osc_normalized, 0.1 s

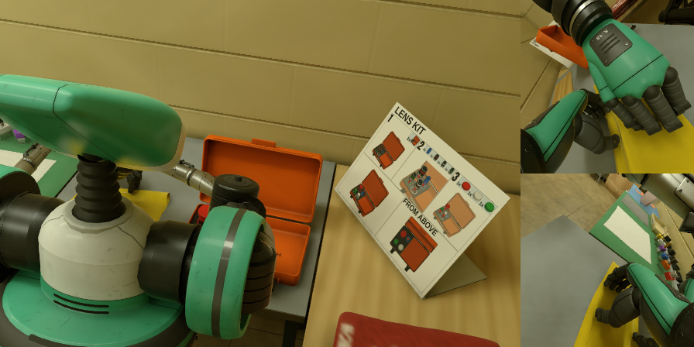R 467 246 16, -1 -4 -100, 6 100 -4, 45, tips 15 17 124, 20 77 125, 4 76 125, -12 78 121, -28 80 109. L 566 236 18, -2 -9 -100, 6 99 -9, 46, tips 15 -17 124, 21 -77 125, 4 -77 125, -12 -78 122, -27 -80 109. Base. Camera -478 -336 950, 78 14 -60, 21 -98 5

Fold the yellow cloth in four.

[0.000, -0.002, -0.003, 0.000, 0.000, 0.000, 0.05, 0.000, 0.000, 0.000, 0.000, 0.000, 0.000, 0.000, 0.007, 0.003, 0.000, 0.000, 0.000, 0.000, 0.000, 0.000, 0.000, -0.022, -0.001, 0.000, 0.000, 0.000, 0.03, 0.000, 0.000, 0.000, 0.000, 0.000, 0.000, 0.000, 0.000, 0.000, 0.000, 0.000, 0.000, 0.000, 0.000, 0.000, 0.000, 0.000, 0.000]
